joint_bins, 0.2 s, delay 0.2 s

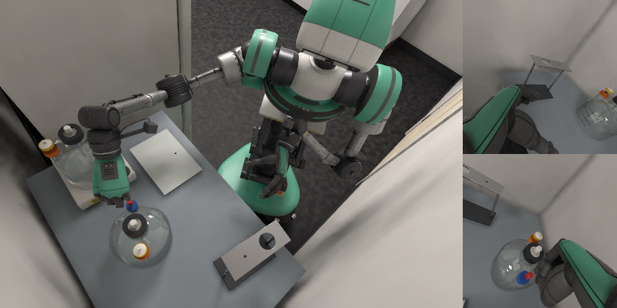R joints 75 48 -23 67 69 -91 -26, 620 -412 236, 0 0 -100, 88 48 0, 0, tips 21 44 80, 17 50 125, 6 43 74, -10 40 66, -22 38 59. L joints 31 11 -65 134 -28 -94 124, 411 -93 151, 53 -70 -48, -76 -64 9, 96, tips 15 12 123, 21 -106 124, 4 -106 125, -13 -107 122, -28 -104 102. Torso joints 208. Base. Camera 810 -165 893, -53 -3 -85, -27 95 13

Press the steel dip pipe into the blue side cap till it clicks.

109 137 137 170 136 124 156 0 128 128 128 128 127 128 128 128 128 128 128 128 128 128 128 128 128 128 129 128 128 128 255 128 128 128 128 128 128 128 128 128 128 128 128 128 128 128 128 128 128 128
